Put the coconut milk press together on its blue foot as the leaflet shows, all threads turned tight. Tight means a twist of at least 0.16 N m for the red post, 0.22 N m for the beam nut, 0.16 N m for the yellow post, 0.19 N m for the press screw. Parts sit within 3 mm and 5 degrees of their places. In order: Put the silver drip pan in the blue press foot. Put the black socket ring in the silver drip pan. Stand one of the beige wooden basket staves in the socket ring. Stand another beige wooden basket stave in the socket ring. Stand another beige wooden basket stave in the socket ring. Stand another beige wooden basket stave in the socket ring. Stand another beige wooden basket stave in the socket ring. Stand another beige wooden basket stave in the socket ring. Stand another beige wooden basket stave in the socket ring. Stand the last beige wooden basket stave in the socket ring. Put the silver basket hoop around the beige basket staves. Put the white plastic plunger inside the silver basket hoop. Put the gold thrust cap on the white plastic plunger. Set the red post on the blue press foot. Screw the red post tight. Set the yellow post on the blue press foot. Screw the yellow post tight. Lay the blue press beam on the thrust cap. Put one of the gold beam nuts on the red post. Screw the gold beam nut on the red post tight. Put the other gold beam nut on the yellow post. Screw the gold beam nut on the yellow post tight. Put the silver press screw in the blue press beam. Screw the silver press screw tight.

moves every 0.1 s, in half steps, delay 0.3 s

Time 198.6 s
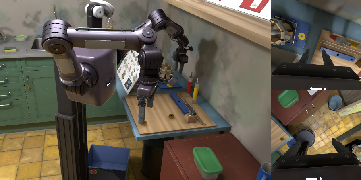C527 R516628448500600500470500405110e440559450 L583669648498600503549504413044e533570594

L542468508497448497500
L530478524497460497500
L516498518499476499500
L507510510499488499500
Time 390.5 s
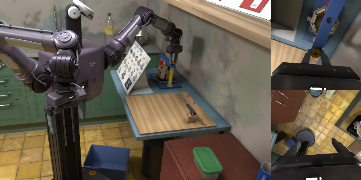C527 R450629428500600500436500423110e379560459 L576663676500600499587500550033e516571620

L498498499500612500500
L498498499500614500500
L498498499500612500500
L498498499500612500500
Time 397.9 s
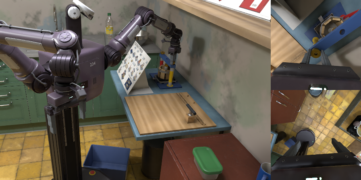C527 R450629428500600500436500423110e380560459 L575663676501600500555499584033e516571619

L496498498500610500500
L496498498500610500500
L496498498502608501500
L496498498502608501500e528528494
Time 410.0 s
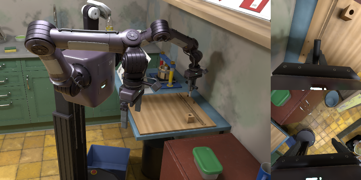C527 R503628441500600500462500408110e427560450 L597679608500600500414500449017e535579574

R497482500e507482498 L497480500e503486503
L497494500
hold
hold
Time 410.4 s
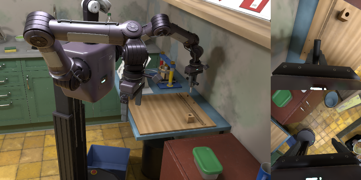C527 R503621441500600500462500408110e427553450 L597672608500600500414500449017e535572574

hold
hold
B500500507
B501500521
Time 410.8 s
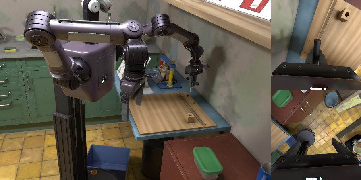C527 R503622441500600500462500408110e427553450 L598672608500600500414500449017e535572574

B501500538
R499498504 B501501552
B502501559
B502501560
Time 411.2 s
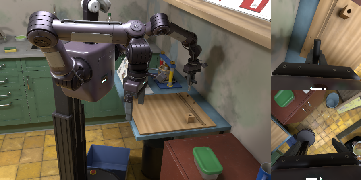C527 R508622444500600500466500406110e430553450 L595672614500600500416500445017e535572576

B502501554
B501501542
B501500526
hold
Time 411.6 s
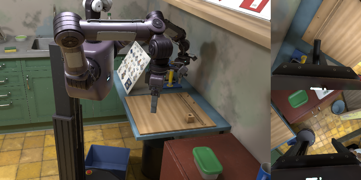C527 R527621459500600500483500401110e449553449 L582672642500600500428500431017e530572593

hold
hold
hold
hold
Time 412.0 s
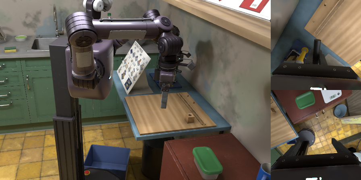C527 R534621465500600500490500401110e458552451 L576672652500600500432500426017e526572600

hold
R497502502
R497508499e507508503 L497496499e499506503
R496516498e507516503 Le494510502
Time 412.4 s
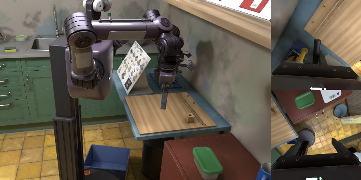C527 R533621464500600500489500401110e458553451 L577672651500600500432500426017e527572600

R496522498e507524503 Le492514503
R497526499e507528503 L497494499e492518503
R498532501e508532504 Le489520502
R498534501e507536503 Le488522503
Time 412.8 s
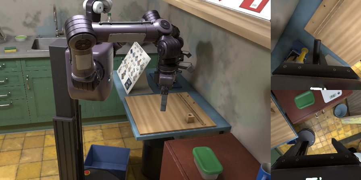C527 R533624464500600500489500401110e458555451 L577672651500600500432500426017e526573600

R496536501e507538503 Le489524505
R497536499e507538503 Le489522505
R497536499e507536503 L497498499e489522505
R497532499e507532503 Le490522507
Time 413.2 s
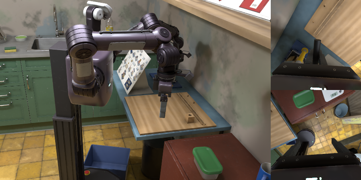C527 R534632464500600500489500401110e458562451 L577672651500600500432500426017e523577600

R497526499e507528503 Le493518507
R497520499e507522503 L497498499e494514506
R496514501e507514503 L497500499e499512506
R497508499e507506503 Le501508504
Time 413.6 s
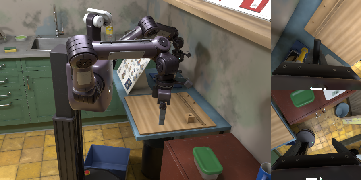C527 R533640464500600500489500401110e458570451 L577672651500600500432500426017e520581600

hold
hold
L497496499500498500500
L496484501500484500500
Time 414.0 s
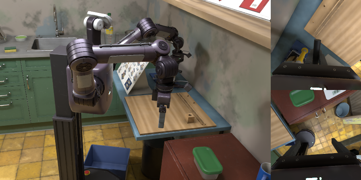C527 R533643464500600500489500401110e458574451 L577672651500600500432500426017e519583601

L494470502500466500500
R496498501 L489470502500444500500
L486476507500428500500
L484476516500422500500
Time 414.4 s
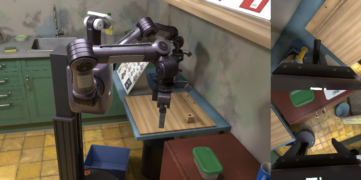C527 R534643464500600500489500401110e458574451 L576670651500600500439500421017e518583601

L481472525500422500500
L476466536500422500500
L471460546500420500500
L466454557500420500500
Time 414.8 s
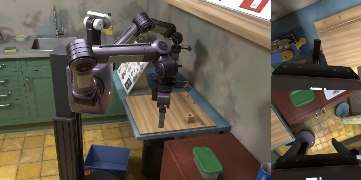C527 R533643464500600500489500401110e458574451 L574664653500600500490500401017e513577604

L467450565500422500500
L471452572500422500500
L478456575502420499500
L489464577502420499500
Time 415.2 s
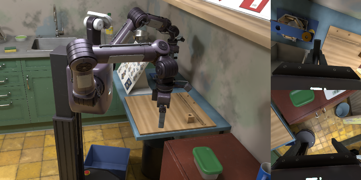C527 R533643464500600500489500401110e458574451 L567655665500600500549500413017e506572612

L499472578500422500500
L509480578500424500500
L515488577500426500500
L516496567500436500500
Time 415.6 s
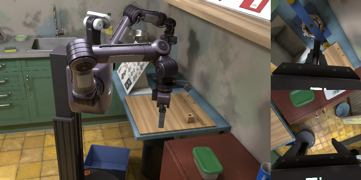C527 R533643464500600500489500401110e458574451 L564647682500600500591500458017e499570624

L514502553503448501500
L509508532503466501500
L503512515502482499500
L499510506502492499500
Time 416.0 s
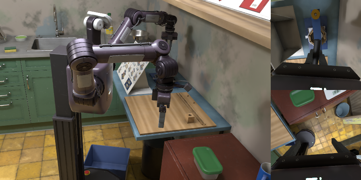C527 R533642465500600500489500401110e458574451 L568645698500600499600500510017e500576638

L498504501
hold
L499498498500500500500
hold
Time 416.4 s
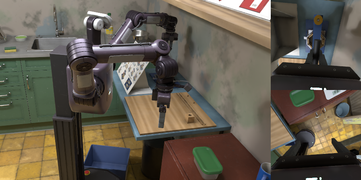C527 R533643464500600500489500401110e458574451 L569648702500600500597500523017e502580642

L496496498
hold
hold
hold
hold
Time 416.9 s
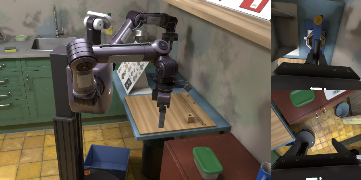C527 R533643465500600500489500401110e458574451 L569649702500600500597500523017e503580642

hold
L497496495
L498496494
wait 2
L496496498
hold
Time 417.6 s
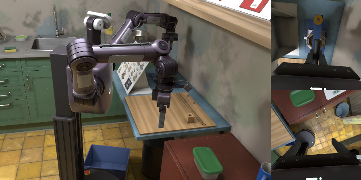C527 R533642464500600500489500401110e458574451 L569648702500600500597500523017e503580642

L496502498
L496514498502498499500
L497522499
L497520499
L496516498
L496514498
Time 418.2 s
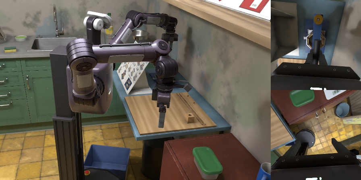C527 R533642464500600500489500401110e458574451 L569650702500600500597500524017e503580641

L496510498
hold
hold
L498500497500548500500
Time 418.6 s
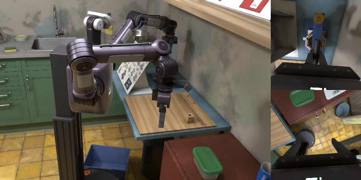C527 R533643465500600500489500401110e458574451 L569655702500600501597500524017e504581641

L498500497500598500500
L496500498500614500500
L497500499500616500500
L499500498500616500500
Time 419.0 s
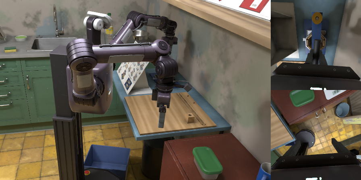C527 R533643464500600500489500401110e458574451 L569655702500600500600500509017e504581642

L499500498500616500500
L499500498500616500500
L499500498500614500500
L499500498500616500500
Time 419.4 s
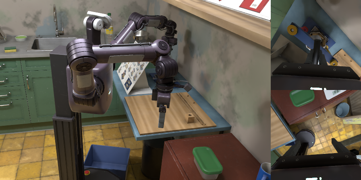C527 R533643464500600500489500401110e458574451 L569656702500600500570500428017e507584643

L498500497502608499500
L499500496500566500500
L499500496500522500500
hold
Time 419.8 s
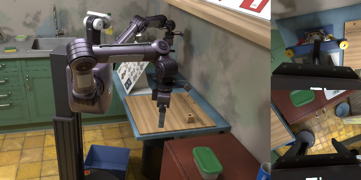C527 R533642465500600500489500401110e458574451 L569656702500600500488500401017e509589647

hold
L499500496500498500511
hold
hold
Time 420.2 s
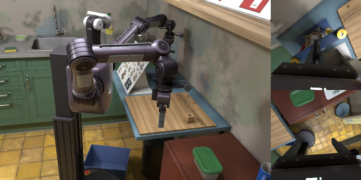C527 R533642465500600500489500401110e458574451 L569656703500600500459500409017e510591648

hold
hold
hold
L494494499
L494472499
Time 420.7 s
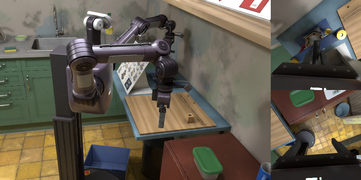C527 R533643464500600500489500401110e458574451 L569656702500600500459500409028e510592648

L496450498
L498446497
L496454498
L496472498
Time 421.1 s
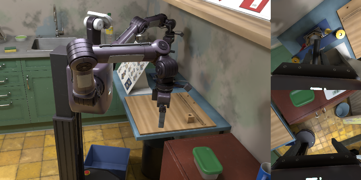C527 R533642464500600500489500401110e458574451 L569652702500600500459500409028e509591649

hold
hold
hold
hold
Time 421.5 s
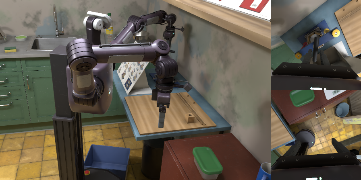C527 R533643464500600500489500401110e458574451 L569644702500600500459500409028e505589651

L498498475500500500472
L495498453
L487502448e514462438
L481508457e514470435
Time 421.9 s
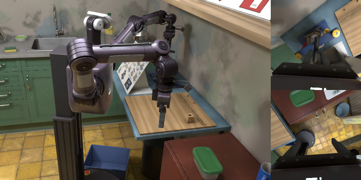C527 R533642465500600500489500401110e458574451 L569645702500600500460500409028e505589651

L478518478e515488454
L478530500500500500500e515498476
L472524516e505498489
L467510527
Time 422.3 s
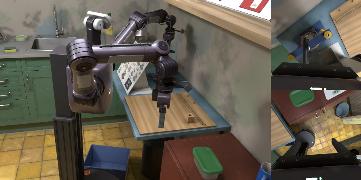C527 R533643464500600500489500401110e458574451 L566646692500600500459500409000e507582639

L470500542
L479500555
L507502568500502500500
L535502570
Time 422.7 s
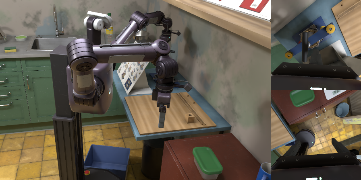C527 R533643464500600500489500401110e458574451 L561651697500600500459500409000e508581636

L563502547
L578500513502500499500e526562528
L574496467e534522487
L556496429502502499500e528486462
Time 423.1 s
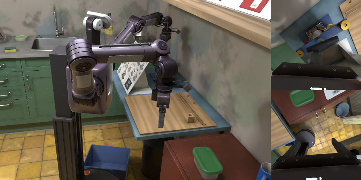C527 R533642464500600500489500401110e458574451 L565651711500600500459500409000e504590653

L518496411
L477498415502502499500
L438498440
L416500472
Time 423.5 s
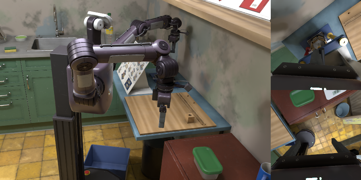C527 R534643464500600500489500401110e458574451 L579652703500600500458500409000e510596653

L415500513
L428500548
L462502573498502501500
L501504584
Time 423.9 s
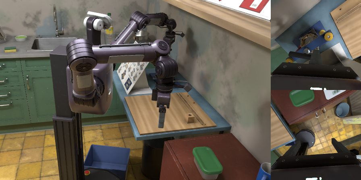C527 R533643464500600500489500401110e458574451 L566651693501600501457501410000e509581635

L542506570
L570504544
L579498503
L574496463502502499500
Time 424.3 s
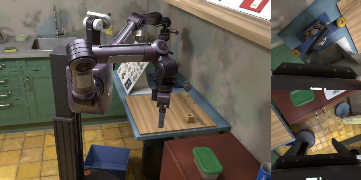C527 R533642464500600500489500401110e458574451 L561652708500600500456500410000e505585646

L550496428
L515498411502502499500
L470498419
L434498441
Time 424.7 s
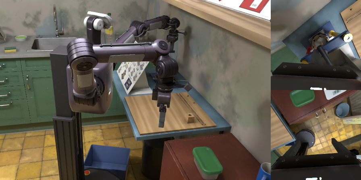C527 R534643465500600500489500401110e458574451 L578653707500600500455500410000e509598655

L415498477
L413500514497502499500
L435502553
L466502578
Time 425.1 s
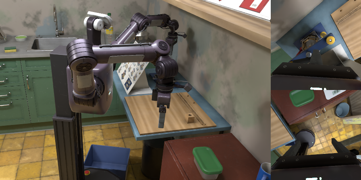C527 R533643464500600500489500401110e458574451 L570653692501600501455501411000e510584638

L508504584501502502500
L547504570
L572502536
L577498504
